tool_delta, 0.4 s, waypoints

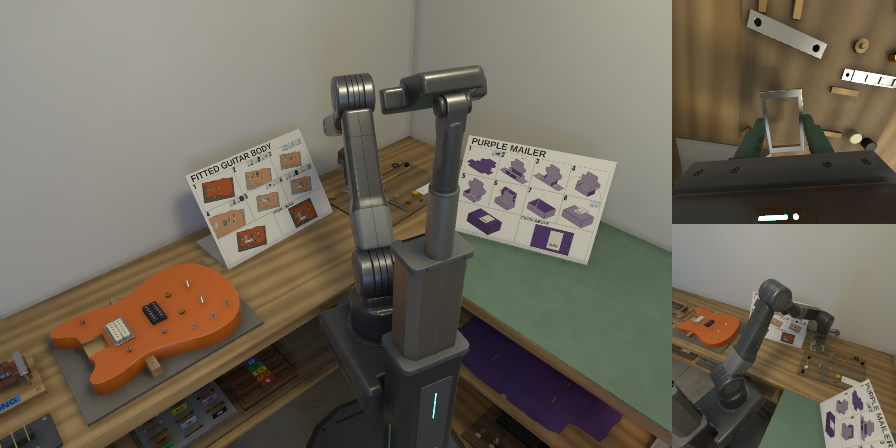R 30 934 1519, 0 100 0, 84 0 -54, 49. Base. Camera 1869, -2 59 81, 100 4 0

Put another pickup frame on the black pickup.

R421486460500500485490
